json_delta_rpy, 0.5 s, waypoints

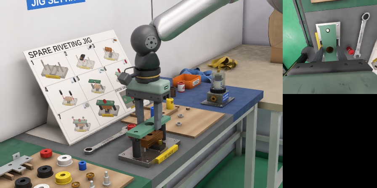R 456 494 86, 0 -1 -100, 100 -1 0, 44. Camera -113 1349 495, 54 -78 -30, -83 -56 -4

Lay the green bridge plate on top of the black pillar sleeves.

{"arm": {"position": {"x": 0.0, "y": 0.0, "z": -12.0}, "rotation": {"roll": 0.1, "pitch": 0.2, "yaw": 0.0}, "grip": 0.31}}
